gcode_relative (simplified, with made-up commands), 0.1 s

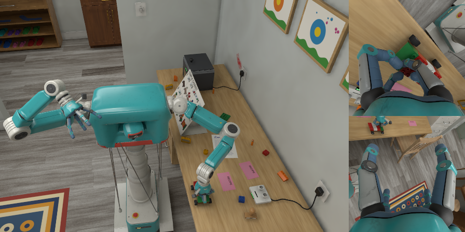R 311 -184 533, 51 55 -66, 62 -77 -16, 126, tips 0 -73 123, 72 0 123, 0 72 123, -72 0 123. L 429 348 57, 3 -1 -100, 2 -100 1, 0, tips 0 -9 116, 19 0 91, 0 -19 91, -20 0 91. Base. Camera 1267 83 1412, -74 10 -67, 12 99 1

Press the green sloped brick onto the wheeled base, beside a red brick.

T2 G91 G1 X-0.3 Y0.2 Z1.5 A0.0 B0.0 C0.0 S19.8
T2 M100 (thumb) 0.0 1.0 0.1
